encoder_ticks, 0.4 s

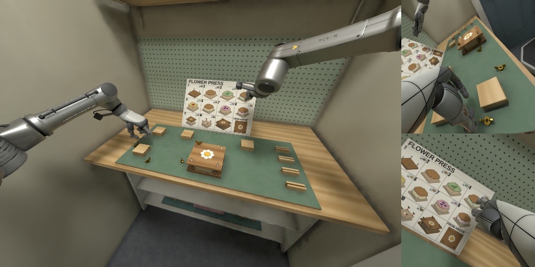R joints 127 59 -124 90 -97 45 -101, 731 -209 187, 22 5 -97, 94 -26 20, 37, tips 31 105 101, 28 155 104, 5 162 115, -19 156 106. L joints 68 64 -51 83 116 -79 -58, 682 303 56, 4 1 -100, -1 100 1, 12, tips 16 -30 122, 18 -71 124, 7 -47 80, -11 -44 71. Torso joints 514. Base. Head 1 34. Camera 141 2 452, 83 1 -56, 1 -100 0
3497,2715,635,3072,942,2563,903,37,31,105,101,28,155,104,5,162,115,-19,156,106,2827,2772,1467,2988,3370,1146,1389,12,16,-30,122,18,-71,124,7,-47,80,-11,-44,71,514,0,0,2048,2056,2433

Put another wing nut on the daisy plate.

3497,2715,635,3072,943,2563,902,38,30,105,101,29,155,104,5,165,110,-19,156,106,2838,2725,1476,2847,3398,1018,1230,12,16,-30,122,18,-71,123,7,-47,79,-11,-44,71,514,0,0,2048,2057,2433
